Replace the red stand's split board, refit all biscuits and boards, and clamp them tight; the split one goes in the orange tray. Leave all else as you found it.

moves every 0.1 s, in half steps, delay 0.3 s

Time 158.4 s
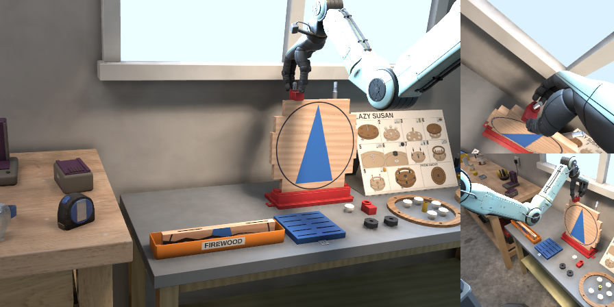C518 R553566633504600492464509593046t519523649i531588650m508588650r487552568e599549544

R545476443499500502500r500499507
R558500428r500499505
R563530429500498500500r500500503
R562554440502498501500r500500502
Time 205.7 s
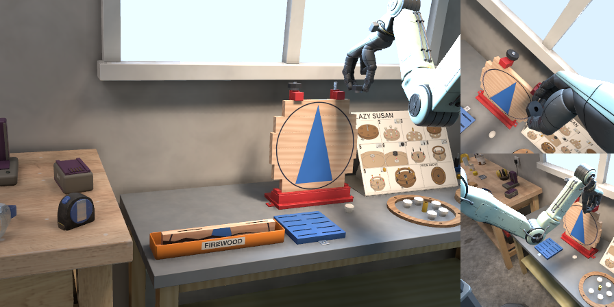C518 R599559629503600493449508586035t519529648i531583650m508582650r487552567e624555545

R469510553m500493498
R482510530
R495506511
Rt502513497i498492498m500495498
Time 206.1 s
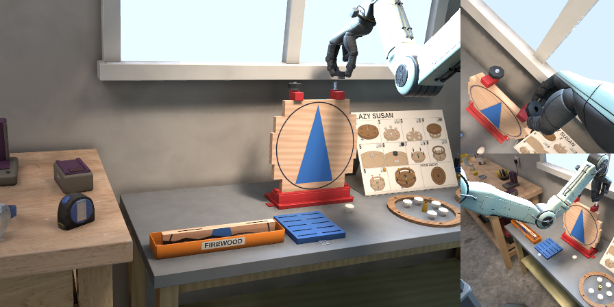C518 R590553644504599490448510584035t520529648i531583650m508582650r487552567e618541558

Rt501510498i499494499m500496499
hold
hold
hold
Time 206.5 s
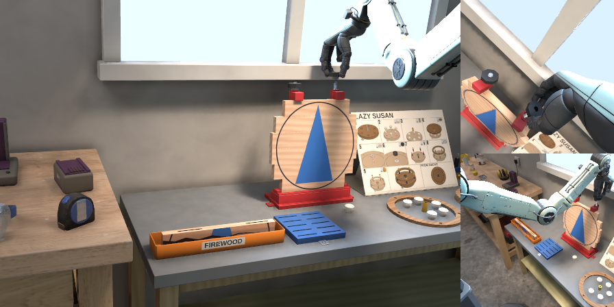C518 R586555650504599491447510584035t520529648i531583650m508582650r487552567e617538559

R502504501
R502508501
R502512501499500502500
R502512501
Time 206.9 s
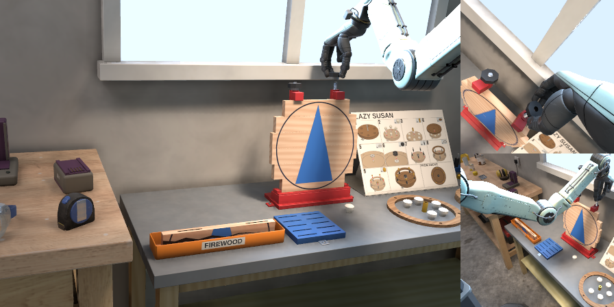C518 R587555650504600491447510584035t520528648i531583650m508582650r487552567e617539559

R501510498
R501510498t502511498i498493498m500495498
R501514498t502512498
R500512500t502511498
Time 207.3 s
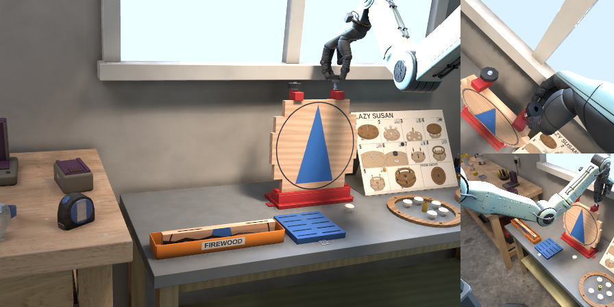C518 R587557650503600491447510584035t520528648i531583650m508582650r487552567e618540559

R500510500t501511498m500496499
R501510498
R501510498
R500508500
